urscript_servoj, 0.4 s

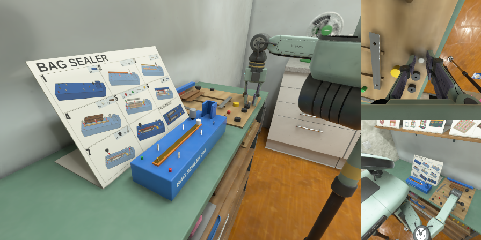R joints 117 97 -84 114 -81 93 72, 451 -385 29, 0 0 -100, -97 -26 0, 25. Torso joints 608. Base. Camera 323 460 323, 46 -77 -45, -86 -51 0
servoj([2.0459, 1.6850, -1.4616, 1.9901, -1.4204, 1.6233, 1.2646])
rq_move(201)
set_torso([0.608])
set_base([0.000, 0.000, 0.0000])

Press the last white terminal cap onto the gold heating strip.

rq_move(254)
set_base([0.000, 0.000, -0.0002])
